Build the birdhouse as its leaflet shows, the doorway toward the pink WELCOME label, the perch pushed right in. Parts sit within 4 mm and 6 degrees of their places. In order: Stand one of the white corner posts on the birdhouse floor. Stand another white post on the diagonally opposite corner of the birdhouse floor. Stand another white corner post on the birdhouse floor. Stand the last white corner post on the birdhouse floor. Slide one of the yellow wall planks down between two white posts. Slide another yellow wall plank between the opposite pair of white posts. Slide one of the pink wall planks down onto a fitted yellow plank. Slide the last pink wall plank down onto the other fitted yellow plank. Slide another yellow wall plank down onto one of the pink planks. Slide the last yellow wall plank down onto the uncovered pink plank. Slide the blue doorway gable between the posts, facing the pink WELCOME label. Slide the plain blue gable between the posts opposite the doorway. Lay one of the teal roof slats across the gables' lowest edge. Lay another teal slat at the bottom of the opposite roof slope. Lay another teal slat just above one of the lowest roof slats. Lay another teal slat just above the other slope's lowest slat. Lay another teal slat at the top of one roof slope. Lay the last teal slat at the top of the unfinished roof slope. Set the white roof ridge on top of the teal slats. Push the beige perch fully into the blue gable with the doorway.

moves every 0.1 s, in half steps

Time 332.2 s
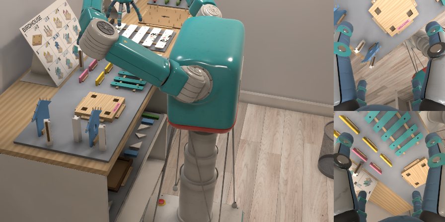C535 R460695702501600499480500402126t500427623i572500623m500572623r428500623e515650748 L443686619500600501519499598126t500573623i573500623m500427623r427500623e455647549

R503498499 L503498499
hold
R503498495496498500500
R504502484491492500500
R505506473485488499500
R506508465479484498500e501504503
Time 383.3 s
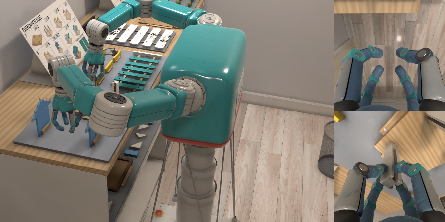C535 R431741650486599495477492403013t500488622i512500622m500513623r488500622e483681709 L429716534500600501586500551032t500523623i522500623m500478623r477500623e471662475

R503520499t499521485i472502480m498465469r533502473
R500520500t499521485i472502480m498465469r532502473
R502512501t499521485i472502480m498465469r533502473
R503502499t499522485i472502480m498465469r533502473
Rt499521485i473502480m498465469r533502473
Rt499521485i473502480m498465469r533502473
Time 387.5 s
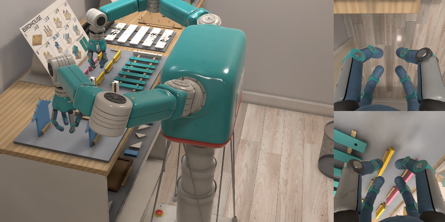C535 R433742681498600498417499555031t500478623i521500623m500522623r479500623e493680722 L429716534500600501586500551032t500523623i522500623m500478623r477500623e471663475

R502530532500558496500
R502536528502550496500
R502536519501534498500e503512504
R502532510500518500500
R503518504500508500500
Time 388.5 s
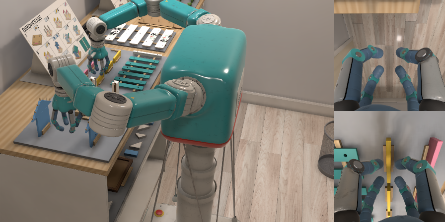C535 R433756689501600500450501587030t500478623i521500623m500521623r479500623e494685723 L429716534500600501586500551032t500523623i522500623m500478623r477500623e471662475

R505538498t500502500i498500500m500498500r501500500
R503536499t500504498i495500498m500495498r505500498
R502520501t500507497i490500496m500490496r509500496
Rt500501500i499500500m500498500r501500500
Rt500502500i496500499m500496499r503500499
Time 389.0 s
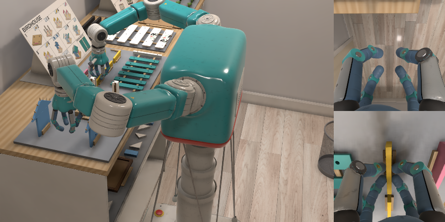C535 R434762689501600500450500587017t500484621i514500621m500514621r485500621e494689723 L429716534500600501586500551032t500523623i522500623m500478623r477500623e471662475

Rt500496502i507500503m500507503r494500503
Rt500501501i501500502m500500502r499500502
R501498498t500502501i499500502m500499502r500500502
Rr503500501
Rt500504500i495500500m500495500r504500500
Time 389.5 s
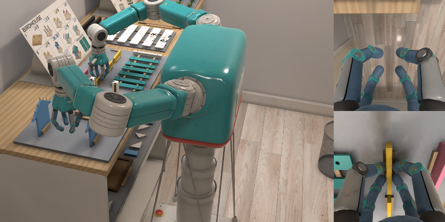C535 R434762689501600500450500587016t500485623i515500623m500514624r484500623e494689723 L429716534500600501586500551032t500523623i522500623m500478623r477500623e471662475

Rt500504500i495500500m500494499r505500500
Rt500501500i495500500m500494499r505500500
Rt500502499i496500498m500496498r503500499
Rt500507496i489500494m500489494r510500494
Rt500512493i483500489m500482489r517500489
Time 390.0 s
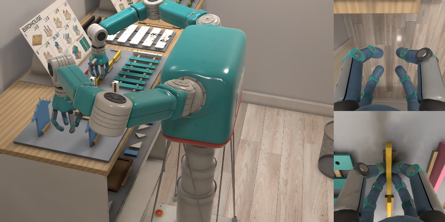C535 R434762689501600500450500587011t500487623i511500623m500511623r487500623e494689723 L429716534500600501586500551032t500523623i522500623m500478623r477500623e471662475

Rt500513492i482500488m500481488r519500488
R502494501t500512493r517500490
R503480499500498500500i483500490
R502460496
R503434486500492500500
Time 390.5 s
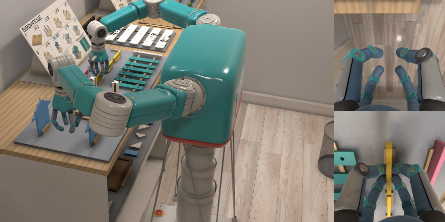C535 R434757688501600500449500586009t500488622i511500622m500511622r488500622e494688723 L429716534500600501586500551032t500523623i522500623m500478623r477500623e471662475

R503412472500482500500e496456494
R505404446500464500500e488450483 Le500498500
R506406422500448500500e478454469
R507418403500438500500e470464458
R508430396500432500500e468470452
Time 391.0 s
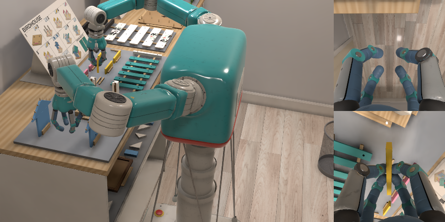C535 R434734670500600500418500557009t500488622i511500622m500511622r488500622e490676717 L429716534500600501586500551032t500523623i522500623m500478623r477500623e471662475

R510446397498430499500e465478446
R509458395500430500500
R507468394500430500500
R509476395500430500500
R508486396500430500500
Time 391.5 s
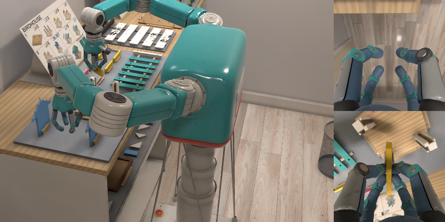C535 R436725642501600500400501495009t500488622i511500622m500511622r488500622e480672701 L429717534500600501586500551032t500523623i522500623m500478623r477500623e471662475

R507496398500432500500
R508510405499438502500
R506522422499448502500e481514441
R505532451498466499500e487516460
R502532474498484499500
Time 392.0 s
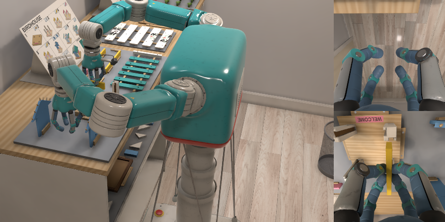C535 R437729622501600499412501453009t500488622i511500622m500511622r488500622e474675684 L429717534500600501586500551032t500523623i522500623m500478623r477500623e471663475

R503520490500494500500
hold
R502496501499500502500
Rt500511494i483499490r517499490
hold
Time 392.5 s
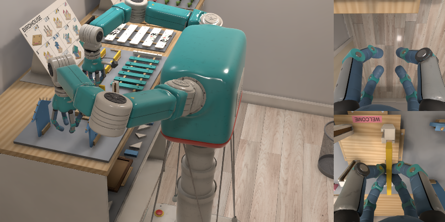C535 R437732621501600499413500450009t500488622i511500622m500511622r488500622e474677683 L429716534500600501586500551032t500523623i522500623m500478623r477500623e471662475

R501498498
R501504498
R500510500502500501500
R500514500i483499490r517499490
R501518498i483499490r517499490
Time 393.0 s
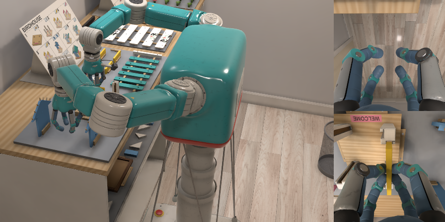C535 R437735621500600500413500450009t500488622i511500622m500511622r488500622e474678683 L429716534500600501586500551032t500523623i522500623m500478623r477500623e471663475

R501530498i483499490r517499490
R502544501i483499490r517499490
R502552501i483499490r517499490
R500556500i483499490m499483490r517499490
R501556498i483499490r517499490
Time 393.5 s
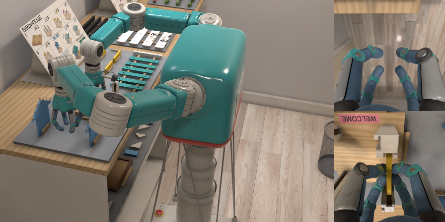C535 R437747621500600500413500450009t500488622i511500622m500511622r488500622e473685683 L429716534500600501586500551032t500523623i522500623m500478623r477500623e471663475

R503554499i483498490r517498490
R500540500i483498490r517498490
R500526500i483498490r517498490e498512495
R502512501i483498490r517498490e499502497
R502502501i483498490r517498490
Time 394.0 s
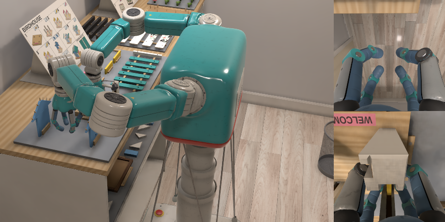C535 R437757621500600500413500450009t500488622i511500622m500511623r488500622e473690682 L429716534500600501586500551032t500523623i522500623m500478623r477500623e471662475

Ri483498490m499483490r517498490
Ri483498490m499483490r517498490
Rt500509496i487499493m499487493r513499493
Rt500503499i495500498m500495498r505500498
Rt500499500i501500500m500501500r499500500
Rt500498500i502500500m500502500r498500500
Rt500497500i503500500m500503500r497500500
Rt500497500i503500500m500503500r497500500
hold
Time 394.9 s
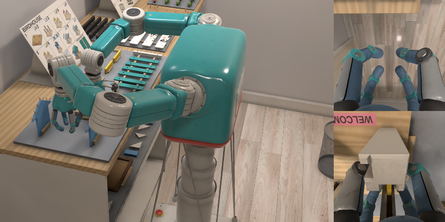C535 R437757621500600500413500450017t500484623i514500623m500514623r485500623e473690682 L429717534500600501586500551032t500523623i522500623m500478623r477500623e471662475

hold
Ri503500500m500503500r499500500
Rt500499500m500503500r498500500
hold
Rt500498500i502500500m500502500
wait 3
R503480499t500497500i503500500m500503500r496500500
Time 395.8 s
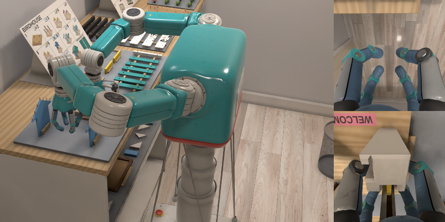C535 R437757621500600500413500450024t500481622i519500623m500519623r482500623e473690682 L429716534500600501586500551032t500523623i522500623m500478623r477500623e471662475

R503460499
R503440499
R502428501
R503424508500504500500
R504426522500512500500
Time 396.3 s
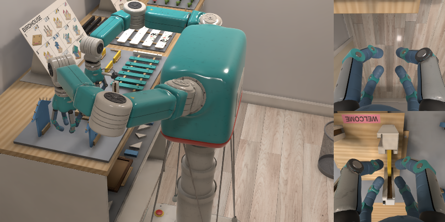C535 R437742622500600500413500451030t500479622i521500623m500521623r478500623e473682684 L429716534500600501586500551032t500523623i522500623m500478623r477500623e471662475

R505440561500530500500e517464551
R505460601501546498500e528472582
R505478623501558498500e539480596
R505492628500562500500
R506502629500562500500
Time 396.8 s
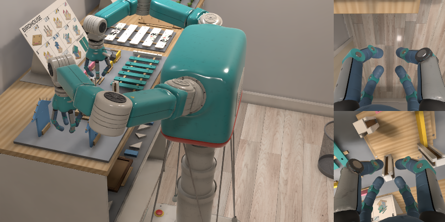C535 R438733644500600500401500486030t500479622i521500623m500521623r478500623e481676705 L429716534500600501586500551032t500523623i522500623m500478623r477500623e471662475

R506506629500562500500
R505512631500562500500
R506516629500560500500
R506520629500560500500e559504561
R505524628500562500500e558504554
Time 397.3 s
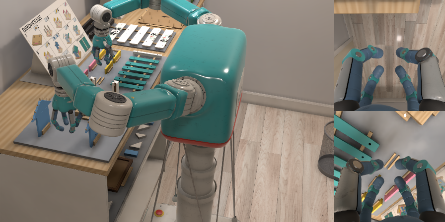C535 R439736679500600500409500542030t500479622i521500623m500521623r478500623e497677725 L429716534500600501586500551032t500523623i522500623m500478623r477500623e471662475

R505530626500560500500e552508544
R506536622500558500500
R504542607500550500500 L501498498
R503544587500540500500
R503544555500526500500
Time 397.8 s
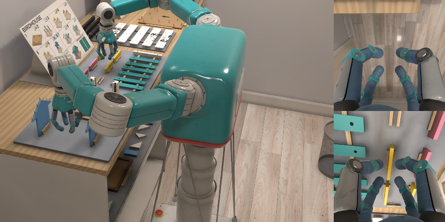C535 R441748712501600499444501583030t500479622i521500623m500521623r478500623e508682734 L429716534500600501586500551032t500523623i522500623m500478623r477500623e471662475

R503536526502514501500
R500520509
hold
R501496498500500500500
hold
R503500499t500502500i498500500m500498500r502500500
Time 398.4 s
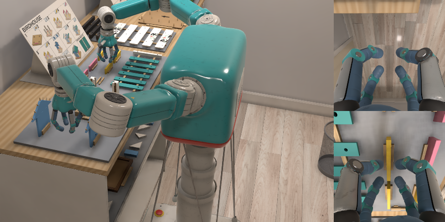C535 R441753716501600500450500587030t500479622i521500623m500521623r478500623e508684735 L429717534500600501586500551032t500523623i522500623m500478623r477500623e471662475

R503514499i496500498m500495498r504500498
R504530497i499500500m500499500r502500500
R504536497t500502499i496500499m500495498r504500499
R503536499t500500501i501500501m500501501r500500501
R500520500t500502499i497500499m500496499r503500499
